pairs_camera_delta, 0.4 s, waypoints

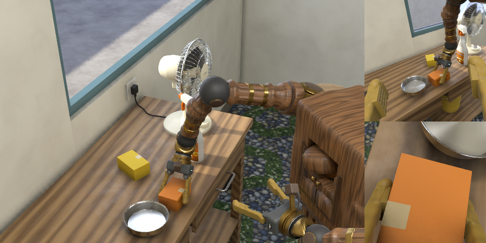R -31 262 1772, -23 97 0, -90 -21 38, 79. L 182 186 1275, -55 -37 75, 82 -41 40, 100. Camera 1190, -3 -85 -53

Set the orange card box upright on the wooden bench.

R: position x=-1 y=-34 z=-20 rotation rx=+0.0 ry=-0.1 rz=+0.2 grip=-21 | L: position x=+1 y=+0 z=+0 rotation rx=+0.0 ry=-0.1 rz=+0.0
